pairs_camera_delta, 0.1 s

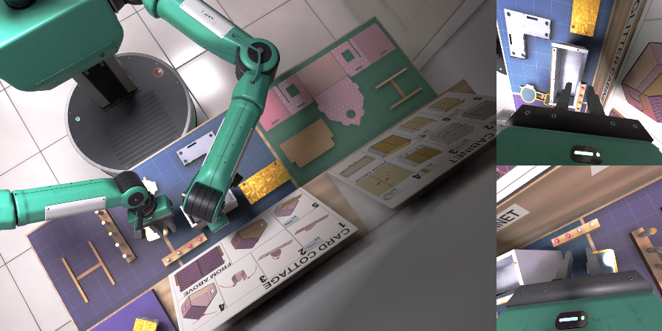R -230 180 1186, 28 59 76, -93 37 6, 28. L -93 122 1107, 1 20 98, 54 82 -17, 30. Base. Camera 1288, 0 -20 -98

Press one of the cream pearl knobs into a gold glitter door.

R: position x=+15 y=+49 z=+2 rotation rx=+0.5 ry=-9.5 rz=-8.8 | L: position x=+0 y=+1 z=+0 | base forward=+0 left=+0 turn_left=+0.0
